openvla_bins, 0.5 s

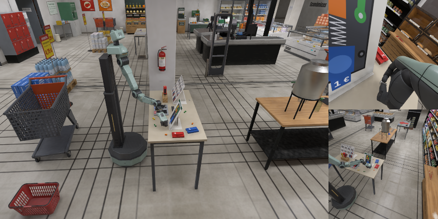R 1 182 2059, 1 86 52, 47 45 -76, 0, tips 23 41 128, 25 67 131, 8 54 78, -13 50 69. Base. Camera 2133, 0 -85 -52

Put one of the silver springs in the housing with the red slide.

119 80 204 128 158 148 1 128 128 128 128 128 128 128 128 128 128 128 128 128 128 128
